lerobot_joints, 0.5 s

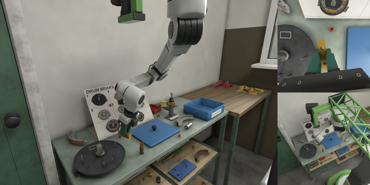R joints 32 59 -125 132 -156 92 98, 536 176 884, 35 8 -93, 21 -98 0, 20. Torso joints 560. Base. Camera -78 554 1313, 76 -59 -29, -62 -78 -3
{"j1.pos": 32.2, "j2.pos": 58.7, "j3.pos": -125.2, "j4.pos": 132.1, "j5.pos": -156.3, "j6.pos": 91.8, "j7.pos": 98.1, "grip.pos": 21, "t1.pos": 559.7, "forward.pos": 0.0, "left.pos": 0.0, "turn_left.pos": 0.0}

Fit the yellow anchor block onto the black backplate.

{"j1.pos": 19.5, "j2.pos": 64.7, "j3.pos": -121.3, "j4.pos": 135.0, "j5.pos": -150.0, "j6.pos": 84.6, "j7.pos": 80.0, "grip.pos": 0, "t1.pos": 559.8, "forward.pos": 0.0, "left.pos": 0.0, "turn_left.pos": 0.0}
